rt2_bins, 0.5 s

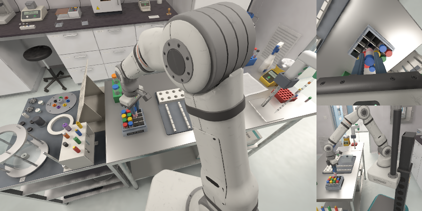R 383 371 147, 0 -1 -100, -95 30 0, 21. Base. Head 13 51. Camera -3 168 699, 61 14 -78, 23 -97 0

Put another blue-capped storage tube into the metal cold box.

0 125 131 124 128 127 129 217 128 128 128 128 128
